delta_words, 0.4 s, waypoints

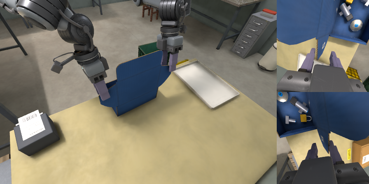R -106 380 315, 22 95 -22, 51 -30 -81, 35. L 139 380 469, 10 95 -29, -51 30 81, 44. Base. Camera 555, 3 76 65, 100 -4 0

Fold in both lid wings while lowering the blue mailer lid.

R left 10 down 2 away 14 tipaway 4 cw 5 tipleft 1 close 35 L left 8 down 2 away 14 tipaway 3 ccw 5 tipleft 3 close 40 B500500500
